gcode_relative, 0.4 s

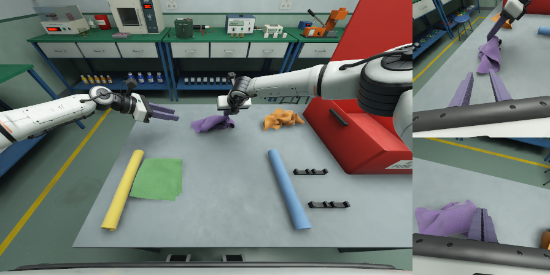R 706 -104 864, 57 5 -82, 9 -100 0, 2. L 632 144 912, 40 -71 -57, -87 -50 1, 41. Base. Head 0 48. Camera 149 0 1300, 67 0 -74, 0 -100 0

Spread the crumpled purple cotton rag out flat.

T1 G91 G1 X-9.3 Y-0.2 Z32.9 A0.0 B0.0 C0.0 S0.3
T2 G91 G1 X-15.1 Y7.2 Z7.8
